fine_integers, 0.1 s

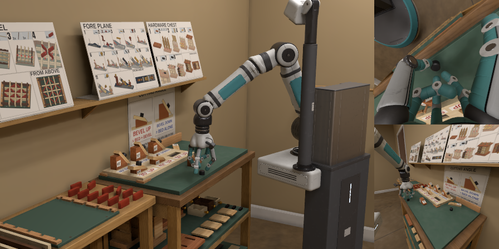R 294 420 874, 3 1 -100, 94 33 3, 27, tips 0 -29 147, 109 -35 131, 11 15 147, -11 15 147, 20 6 93. Base. Camera -1106 1687 1473, 74 -63 -22, -65 -76 0
29441,42049,87380,18131,25423,446,2746,0,-2859,14671,10941,-3527,13079,1079,1490,14662,-1078,1468,14682,1987,648,9308,0,0,0

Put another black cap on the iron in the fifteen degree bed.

29407,42056,86800,18131,25424,444,2730,0,-2851,14673,11143,-3591,12892,1062,1486,14663,-1060,1463,14684,1975,648,9309,6,10,5
